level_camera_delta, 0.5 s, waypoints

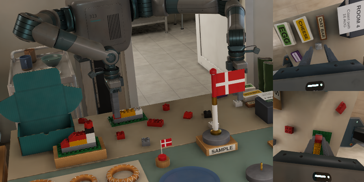R -169 787 1784, -1 100 -1, -24 1 97, 30. L 364 783 1849, 0 100 -1, 14 -1 -99, 50. Base. Camera 832, -4 36 93, 99 10 0

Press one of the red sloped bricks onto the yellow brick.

R500502499500500500490 L500501499500500500500 B500500500
